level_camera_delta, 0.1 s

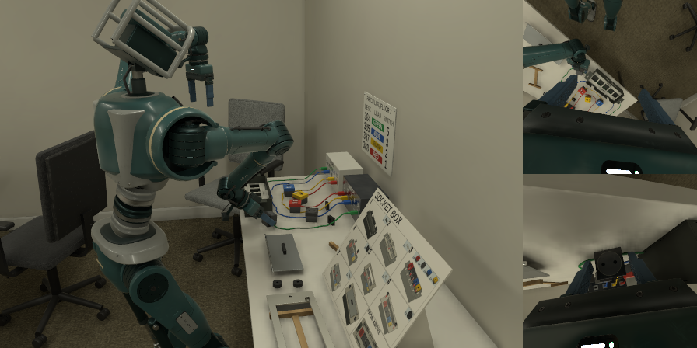R -1 703 1481, 63 71 32, -46 0 89, 63. L -212 279 1533, 0 100 0, -58 0 82, 110. Base. Camera 728, -1 34 94, 100 3 0

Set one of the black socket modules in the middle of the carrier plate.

R499500499500500500460 L500500500
